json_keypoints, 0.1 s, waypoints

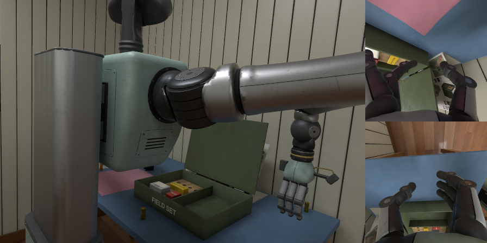R 414 -348 963, 1 1 -100, -100 0 -1, 43, tips 0 -31 145, 23 30 146, 0 30 147, -23 30 147. L 496 385 929, 32 -41 -85, 83 56 4, 48, tips 0 39 145, 23 -102 130, 0 -26 145, -23 -102 130. Base. Camera -299 -571 1266, 70 70 -11, 71 -70 7
{"right": {"points": [412.3, -348.4, 1083.0, 445.2, -347.7, 963.4, 381.8, -347.6, 962.7], "thumb": [0.0, -31.3, 144.8], "index": [23.0, 29.8, 146.4], "middle": [0.0, 29.9, 146.5], "ring": [-23.0, 29.9, 146.6]}, "left": {"points": [457.8, 434.9, 1031.5, 524.3, 404.4, 930.5, 468.1, 366.5, 927.7], "thumb": [0.0, 39.5, 144.7], "index": [23.0, -101.9, 129.7], "middle": [0.0, -26.2, 144.7], "ring": [-23.0, -101.9, 129.7]}, "base": [0.0, 0.0, 0.000]}

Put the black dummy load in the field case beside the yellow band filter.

{"right": {"points": [413.2, -349.6, 1082.8, 445.5, -347.9, 963.0, 381.8, -347.8, 962.7], "thumb": [0.0, -31.3, 144.9], "index": [23.0, 30.0, 146.4], "middle": [0.0, 30.1, 146.5], "ring": [-23.0, 30.1, 146.6]}, "left": {"points": [458.6, 462.8, 1023.8, 534.6, 439.5, 926.1, 476.2, 390.1, 922.4], "thumb": [0.0, 39.9, 145.2], "index": [23.0, -102.7, 129.7], "middle": [0.0, -34.9, 146.2], "ring": [-23.0, -102.7, 129.7]}, "base": [-0.3, -0.2, 0.000]}
